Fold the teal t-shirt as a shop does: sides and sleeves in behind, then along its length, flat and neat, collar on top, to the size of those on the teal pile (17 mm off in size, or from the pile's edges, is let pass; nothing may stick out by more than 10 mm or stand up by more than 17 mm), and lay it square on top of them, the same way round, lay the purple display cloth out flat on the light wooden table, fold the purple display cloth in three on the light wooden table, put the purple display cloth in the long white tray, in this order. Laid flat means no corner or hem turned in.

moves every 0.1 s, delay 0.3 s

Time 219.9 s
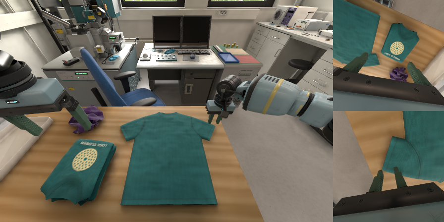C545 R562623350500600500400500499030e610556291 L436567296502600504402503482110e377502243 E500545

L476499498502490496500e486513477
L476500497502490496500e485516477
L478502496501490495500e485519479
L480504496501490494500e485522480
L482506496501490493500e486525481
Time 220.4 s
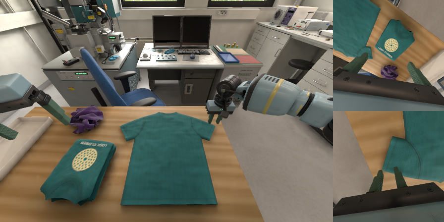C545 R562623350500600500400500499030e611555291 L423566295508599509407510465110e370508231 E500545

L485508495500491493500e487528484
L488510496500493492500e488531487
L493511497499494491500e489532491
L498513498499495491500e491533496
L502514499499496492500e492534499
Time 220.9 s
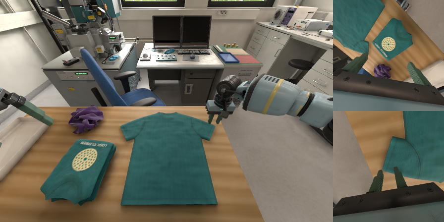C545 R562623350500600500400500499030e611555291 L415570293520597512416523450110e362523222 E500545

L507514500499498492500e494535504
L511514502498500491500e495535507
L516514503498501492500e498534513
Re500501500 L520513504498503493500e500533518
L524512504498505494500e501530521
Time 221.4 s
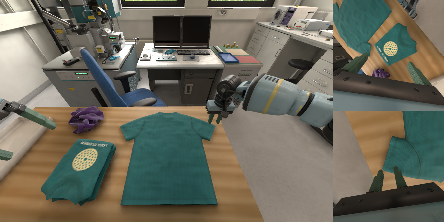C545 R562623350500600500400500499030e610556291 L417577293535593511424535445110e358542222 E500545

Re500497500 L527509506499506495500e504526526
L530508505498507496500e506523529
L531506505498508497500e509518533
L532504504499509499500e510513533
L532503503500510500500e512508534
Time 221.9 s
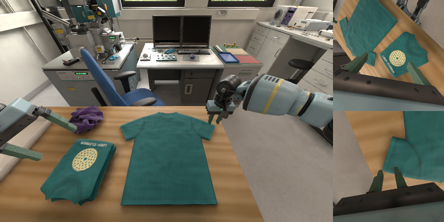C545 R562623350500600500400500499030e610555291 L430583295545589504424541451110e360557235 E500545

L531502502500510502500e513504534
L530502501500510503500e514500534
L529500501501510504500e515495533
L526500500501510506500e517493533
L523499499502509507500e517489530
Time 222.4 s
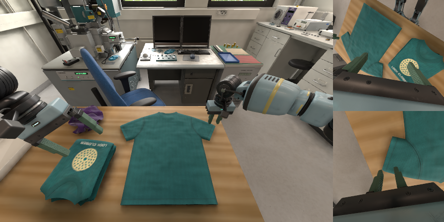C545 R562623350500600500400500499030e610555291 L447584297544590495415540465110e366560253 E500545

L521500498502508507500e517486527
L519500498502508508500e518484526
L516500499503508509500e518483524
L513500499503507509500e516481520
L511500499503506508500e516480517
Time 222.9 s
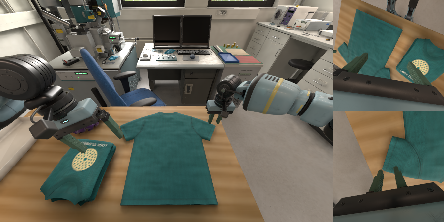C545 R562623350500600500400500499030e610555291 L459584296530595492406528481110e375554270 E500545

L509500500503505508500e515482515
L506500500503504508500e515484513
L505500500503504508500e513483511
L504500500503504507500e512484509
L503500500503503506500e510487507
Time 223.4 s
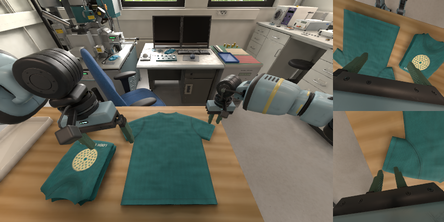C545 R562623350500600500400500499030e610555291 L465585296514599495401513493110e384545279 E500545

L501499500503502505500
L501499501502502504500e508489504
L500500501501501504500
hold
L500500500501500501500
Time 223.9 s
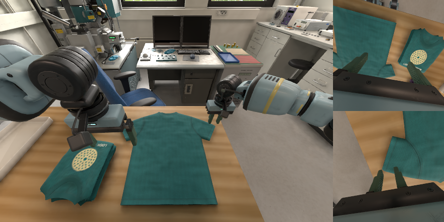C545 R562623350500600500400500499030e610555291 L466584296503600499400503499110e389538282 E500545

hold
hold
L502500500500500500495
L511502497
L521504493500500500493
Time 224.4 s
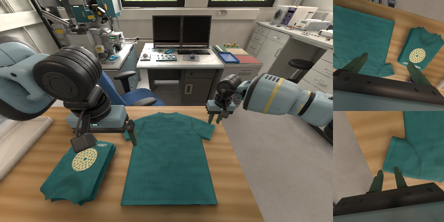C545 R562623350500600500400500499030e611555291 L466584296500600500400500499110e390536283 E500545

L529505490e525495516
L532505490500500500493e530495517
L534506489e533495517
L536508488500500500492
L538509487
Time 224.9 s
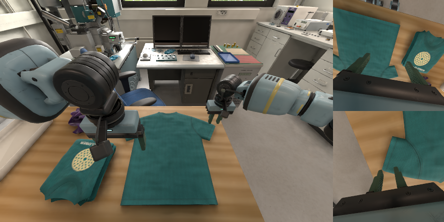C545 R562623350500600500400500499030e610555291 L477586293500600500400500499091e400535290 E500545

L539509487500500500492
L539510487
L539511487500500499492
L538513487
L538514488500501499492
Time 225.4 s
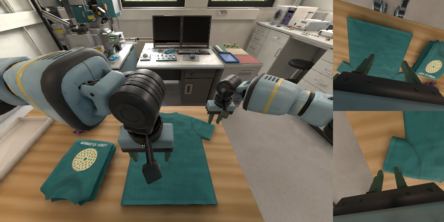C545 R562623350500600500400500499030e610555291 L497591286499600500400499499075e421535298 E500545

L537514488
L535515488500500500494
L532516489e537505499
L530517490500500500493
L527517491
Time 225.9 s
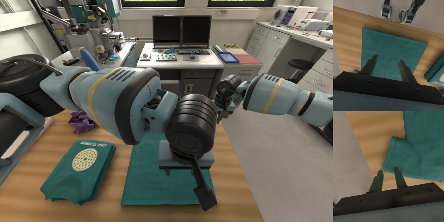C545 R562623350500600500400500499030e610555291 L517598280500600500400500499053e443539301 E500545

L525518492500500499495
L522518493
L519518493500500500496
L517518494
L515518495500500500497
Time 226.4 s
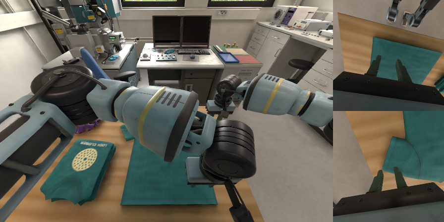C545 R562623350500600500400500499030e610555291 L532608275500600500400500499041e459544300 E500545

L512516496500500499500
L510516496500500499497
L508515497
L507514498
L505512498
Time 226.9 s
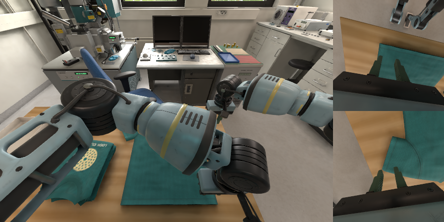C545 R562623350500600500400500499030e610555291 L539617272500600500400500499031e467550298 E500545

L504511498e505502498
Le503500499
L500502500
hold
hold
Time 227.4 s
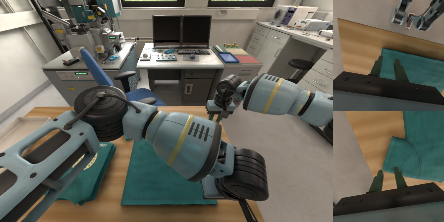C545 R562623350500600500400500499030e610555291 L542623271500600500400500499031e470552297 E500545

R500505501 L501505499500500500497
R499510501 L501510498
R498515501 L501514498e502515498
R498516502 L501516499e500522498
R499515502 L501515498e500518498
R499512501 L501512498e501511498
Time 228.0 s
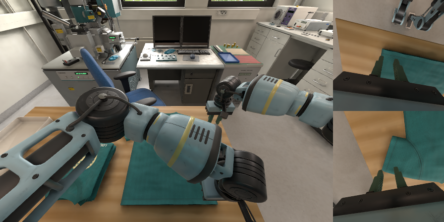C545 R562626350500600500400500499030e609556291 L542626271500600500400500499028e471555296 E500545

R499506501 L501507499
R500503500
hold
hold
R500502500 L500501500
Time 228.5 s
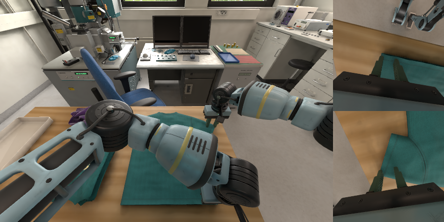C545 R561632351500600500400500499030e608559292 L543632270500600500400500499028e471561296 E500545

R500503500 L500503500
R500503500 L500503500
hold
hold
hold
R500502500 L500502500
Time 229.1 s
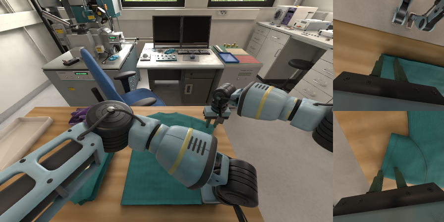C545 R561633351500600500400500499030e608560292 L543633270500600500400500499028e471562296 E500545

R500503500 L500504500
R500503500
L500501500
hold
hold
L500501500
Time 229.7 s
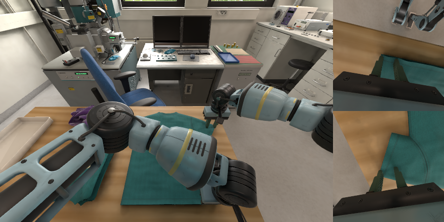C545 R561633351500600500400500499030e608560292 L543634270500600500400500499028e471562296 E500545

L500502500
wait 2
R499502500500500500493 L499502500500500500493
R498502500500500500490 L498502500
R497502500 L497501501500500500495
R497502500500500500495 L497502501500500500492
R497502500
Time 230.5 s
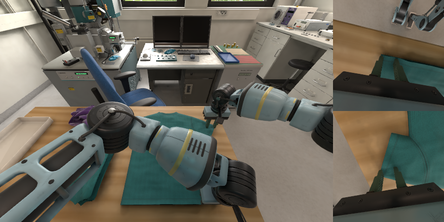C545 R561633351500600500400500499020e608560292 L542634270500600500400500499022e471563296 E500545

R497502500500500500496 L498502500500500500497
R497502500 L497502500
R497502500500500500497 L497502500500500500497
R497502500 L497502501
R497502500500500500495 L497502501
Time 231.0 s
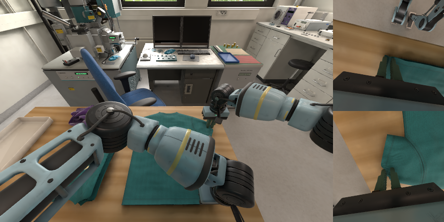C545 R560633351500600500400500499012e607560293 L541634270500600500400500499011e470563296 E500545

R497502499 L497502501500500500495
R498502499 L497502501
R498502500
R499502500 L498502500500500501500
hold
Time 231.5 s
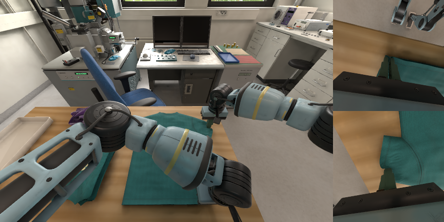C545 R559633351500600500400500499000e606560293 L540634270501600500400501499004e469563296 E500545

hold
R502502500500500500512
R504502500500500500521
R505502500
R505502499500500500510
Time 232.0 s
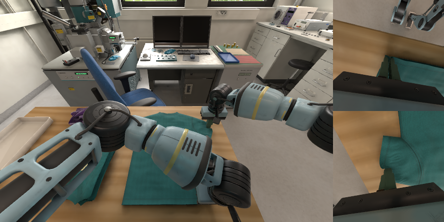C545 R558633351500600500400500499000e606560293 L540634270500600500400500499004e469563296 E500545

R506502499
R505500500499500500504
R504495500
R501490500500500500513
R495490500
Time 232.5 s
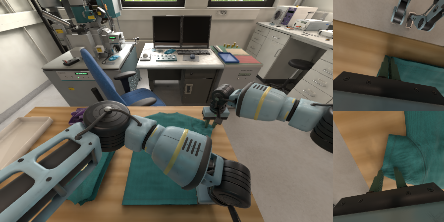C545 R561633351500600500400500499033e608560292 L540634270500600500400500499004e469563296 E500545

R490495499
R492499499
hold
hold
R499505498
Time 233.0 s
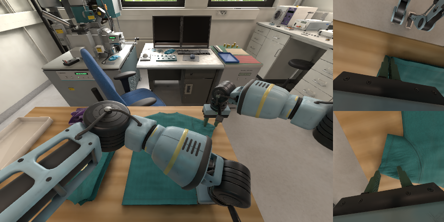C545 R559630351500600500400500499046e607559293 L540634270500600500400500499004e469563296 E500545

R498510497
R498511497
R499508499
R500505500
R500503500500500500492
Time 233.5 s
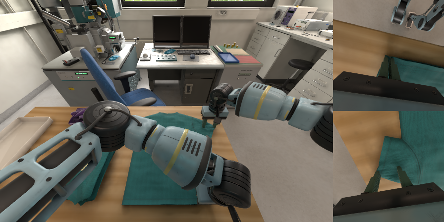C545 R558633350500600500400500499046e607560292 L540634270500600500400500499004e469563296 E500545

R499503500
R498503500500500500493
R497503500
R497503500500500500496
R497503500
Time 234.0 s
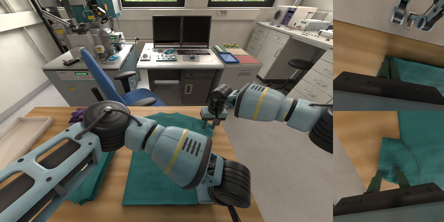C545 R558633350500600500400500499033e607560293 L540634270500600500400500499004e469563296 E500545

R497503500499500500494
R497503500
R497503500500500500495
R497503499
R497503499500500500494
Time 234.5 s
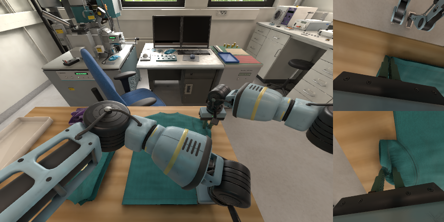C545 R556633350500600500400500499023e605561293 L540634270500600500400500499004e469563296 E500545

R497503500
R497503500500500500496
R497503500
R497503500500500500495
R497503500
